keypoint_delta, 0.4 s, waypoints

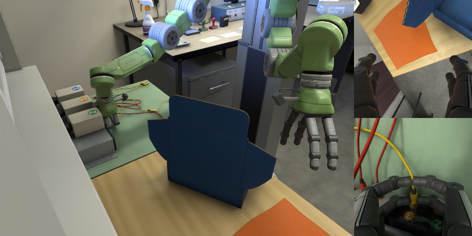R -302 604 878, -13 95 28, 54 31 -78, 0, tips 19 -5 129, 18 5 129, -18 12 129, -18 -10 129. L 290 400 451, -4 94 -34, -3 34 94, 126, tips 18 74 147, 18 -74 147, -18 -74 147, -18 74 147. Base. Camera 619, -1 55 83, 100 2 0

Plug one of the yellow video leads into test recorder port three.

R500500500485491522516509478t499484502i500517502m500509502r500489502 L500500500 B500500500
